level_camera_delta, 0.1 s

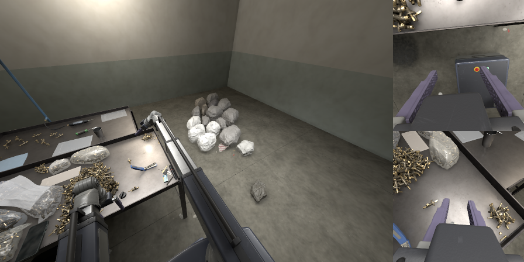R -455 635 796, -73 67 8, 11 0 99, 33. L -415 713 262, 0 100 0, 87 0 49, 80. Camera 1564, 0 61 79, 100 0 0

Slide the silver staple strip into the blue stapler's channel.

R500526499500500502500 L500528499
